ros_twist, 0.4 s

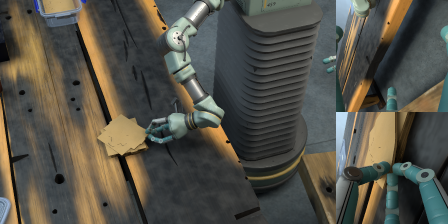R 398 -623 37, -35 -82 -45, 18 42 -89, 2, tips 0 -12 146, 6 5 146, -6 4 146. L 496 19 215, -13 -86 -49, -82 37 -44, 142, tips 0 82 147, 71 -41 147, -71 -41 147. Camera 1746 -970 1482, -69 21 -69, 30 95 -1

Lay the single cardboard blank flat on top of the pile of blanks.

right_twist: {linear: {x: -0.001, y: -0.005, z: 0.009}, angular: {x: 0.14, y: -0.05, z: 0.00}}
right_gripper: {position: 0.000}
right_thumb: {thumb_x: 0.000, thumb_y: 0.000, thumb_z: 0.000}
right_index: {index_x: 0.000, index_y: 0.000, index_z: 0.000}
right_middle: {middle_x: 0.000, middle_y: 0.000, middle_z: 0.000}
left_twist: {linear: {x: 0.000, y: 0.000, z: 0.000}, angular: {x: 0.00, y: 0.00, z: 0.00}}
left_gripper: {position: 0.142}
left_thumb: {thumb_x: 0.000, thumb_y: 0.000, thumb_z: 0.000}
left_index: {index_x: 0.000, index_y: 0.000, index_z: 0.000}
left_middle: {middle_x: 0.000, middle_y: 0.000, middle_z: 0.000}
